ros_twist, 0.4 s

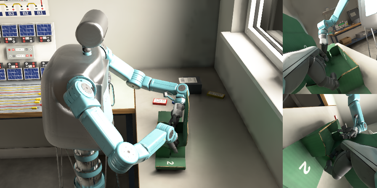R 466 -88 846, 38 0 -92, 6 100 2, 0, tips 18 37 106, 19 51 108, 6 45 62. L 440 75 865, -35 -32 -88, -10 95 -31, 30, tips 16 -16 107, 16 -79 108, 7 -43 74. Base. Camera 349 -1428 1898, -3 88 -48, 100 3 -2

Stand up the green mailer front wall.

right_twist: {linear: {x: 0.000, y: -0.002, z: 0.012}, angular: {x: 0.00, y: 0.00, z: 0.00}}
right_gripper: {position: 0.001}
right_thumb: {thumb_x: -0.002, thumb_y: -0.047, thumb_z: 0.022}
right_index: {index_x: -0.010, index_y: 0.044, index_z: 0.029}
right_middle: {middle_x: 0.000, middle_y: 0.000, middle_z: 0.000}
left_twist: {linear: {x: 0.005, y: 0.000, z: -0.008}, angular: {x: 0.01, y: 0.00, z: -0.01}}
left_gripper: {position: 0.032}
left_thumb: {thumb_x: 0.000, thumb_y: 0.000, thumb_z: 0.000}
left_index: {index_x: 0.000, index_y: 0.000, index_z: 0.000}
left_middle: {middle_x: 0.000, middle_y: 0.000, middle_z: 0.000}
cmd_vel: {linear: {x: 0.000, y: 0.000}, angular: {z: 0.000}}
